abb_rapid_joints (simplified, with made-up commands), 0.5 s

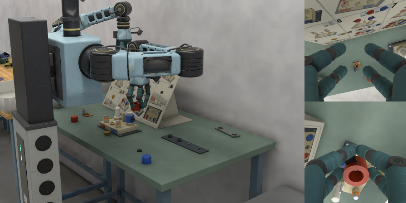R joints 90 28 -88 128 -88 92 68, 305 -38 900, 0 -1 -100, -85 -52 1, 0, tips 19 -5 131, 19 8 130, -19 25 131, -19 -23 131. L joints 114 69 -90 114 -73 106 -52, 402 284 1033, 0 0 -100, -17 -99 0, 24, tips 19 20 131, 19 -20 131, -19 -19 131, -19 19 131. Torso joints 622. Base. Camera -462 -1439 1354, 49 83 -27, 86 -51 -1
T_ROB_R: MoveAbsJ [90.5,28.5,-88.3,127.8,-88.4,91.7,68.1], v10, fine, tool0;
T_ROB_R: g_MoveTo 0.0;
T_ROB_R: Set_thumb [18.7,-5.1,130.6];
T_ROB_R: Set_index [18.6,8.0,130.4];
T_ROB_R: Set_middle [-18.6,24.9,131.0];
T_ROB_R: Set_ring [-18.6,-22.8,131.1];
T_ROB_L: MoveAbsJ [113.8,68.7,-90.1,114.4,-72.7,106.1,-51.6], v10, fine, tool0;
T_ROB_L: g_MoveTo 23.7;
T_ROB_L: Set_thumb [18.6,19.9,131.0];
T_ROB_L: Set_index [18.6,-20.0,131.2];
T_ROB_L: Set_middle [-18.6,-19.5,131.2];
T_ROB_L: Set_ring [-18.6,19.2,131.3];
Set_torso [622.3];
Set_base [0.0,0.0,0.0];

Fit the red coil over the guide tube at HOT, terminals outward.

T_ROB_R: MoveAbsJ [90.3,11.9,-87.4,117.2,-88.7,92.3,14.9], v150, fine, tool0;
T_ROB_R: Set_thumb [18.7,-3.0,129.6];
T_ROB_R: Set_index [18.6,4.7,128.7];
T_ROB_R: Set_middle [-18.6,19.4,129.8];
T_ROB_R: Set_ring [-18.6,-17.1,130.2];
T_ROB_L: MoveAbsJ [113.8,68.7,-90.1,114.4,-72.6,106.1,-51.6], v10, fine, tool0;
T_ROB_L: g_MoveTo 23.9;
T_ROB_L: Set_thumb [18.6,20.0,131.8];
T_ROB_L: Set_middle [-18.6,-19.1,131.4];
T_ROB_L: Set_ring [-18.6,19.5,131.3];
